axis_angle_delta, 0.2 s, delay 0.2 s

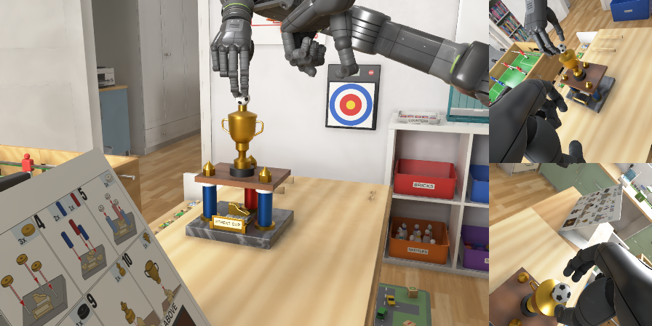R 560 -294 1045, -3 -1 -100, 18 98 -1, 40, tips 15 19 124, 24 74 125, 6 74 125, -10 40 66, -22 39 60. L 450 -43 1079, -12 -7 -99, -50 87 0, 28, tips 16 -17 107, 16 -76 108, 6 -44 74, -10 -40 66, -21 -39 60. Base. Camera 596 604 1125, -4 -97 -25, -100 5 0

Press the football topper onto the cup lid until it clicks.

right position: -1.7 -4.2 2.4; rotation: 0.12 0.29 -0.95 6.7; gripper: 4.0; thumb: 0.0 -0.1 0.0; index: 0.0 0.0 0.0; middle: 0.0 0.0 0.1; ring: 0.0 0.0 0.0; little: 0.0 0.0 0.0
left position: 0.0 0.1 0.0; gripper: 2.7; thumb: 0.0 0.0 0.0; index: 0.0 0.0 0.0; middle: 0.0 0.0 0.0; ring: 0.0 0.0 0.0; little: 0.0 0.0 0.0
base: 0.0 0.0 0.0
